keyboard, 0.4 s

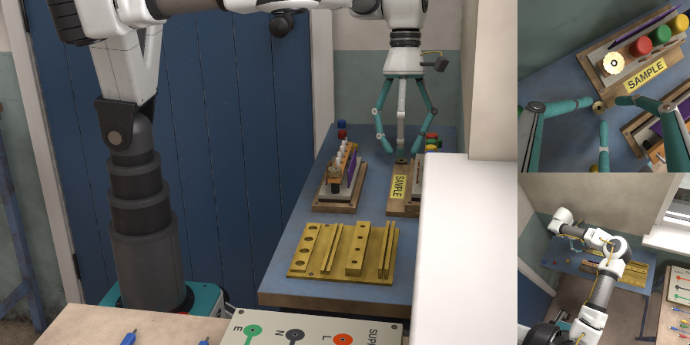R 251 531 1256, -7 96 -26, -96 -13 -25, 41, tips 0 -27 200, 23 14 199, -23 14 200. Base. Camera 569, -3 41 91, 100 7 0

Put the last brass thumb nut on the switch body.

> a1 f18 s5
